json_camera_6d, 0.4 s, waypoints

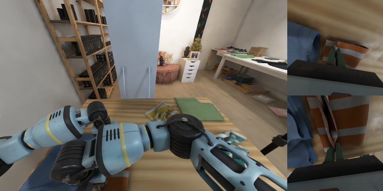R -167 337 368, 9 82 57, 100 -9 -2, 6. L -174 238 512, 8 82 56, 100 -8 -3, 5. Base. Head -3 34. Camera 807, 0 -82 -57
{"right": {"position": [-0.167, 0.337, 0.368], "rotation": [-0.038, -0.567, 0.823, 0.996, -0.093, -0.017], "gripper": 0.006}, "left": {"position": [-0.174, 0.238, 0.512], "rotation": [-0.023, -0.565, 0.825, 0.996, -0.080, -0.027], "gripper": 0.005}, "base": [0.000, 0.000, 0.000], "head": [-0.051, 0.602]}

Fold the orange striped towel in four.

{"right": {"position": [-0.170, 0.340, 0.370], "rotation": [-0.038, -0.568, 0.822, 0.997, -0.071, -0.003], "gripper": 0.026}, "left": {"position": [-0.178, 0.240, 0.514], "rotation": [-0.023, -0.566, 0.824, 0.998, -0.058, -0.012], "gripper": 0.027}, "base": [0.000, 0.000, 0.000], "head": [-0.051, 0.602]}
